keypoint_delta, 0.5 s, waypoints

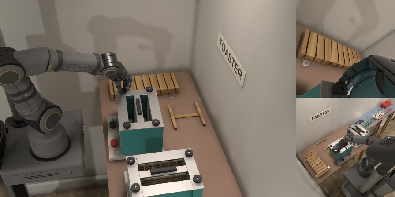R -92 839 1022, -1 100 -1, 46 1 89, 18, tips 12 24 104, 18 56 105, 3 54 105. Base. Camera 1009, 0 65 76, 100 0 0

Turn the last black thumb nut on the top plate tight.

R498499500498501539509500465t503516494i499488497m500495498 B500500500
